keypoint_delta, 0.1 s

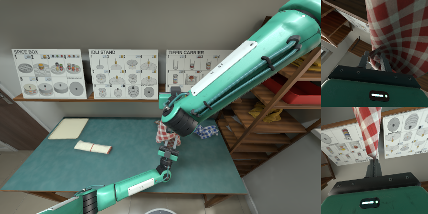R 52 270 398, 1 25 97, -100 1 1, 2. L 71 566 374, 27 -64 72, -94 0 34, 36. Base. Head 0 42. Camera 1627, 0 67 74, 100 0 0

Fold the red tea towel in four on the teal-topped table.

R500500500496500500505500500 L500500500500500500500500500 B500500500
